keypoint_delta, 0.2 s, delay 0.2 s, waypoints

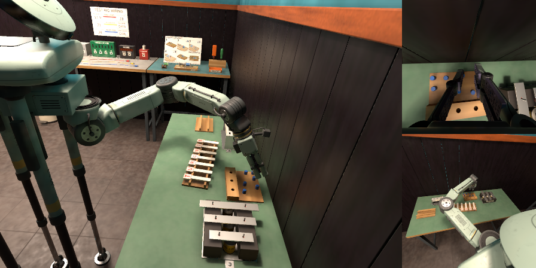R 240 508 667, 49 86 -16, -11 -13 -99, 23. Base. Camera 607, 3 49 87, 100 -6 0

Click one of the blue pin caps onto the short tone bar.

R506538511509494495489505499 B500500500
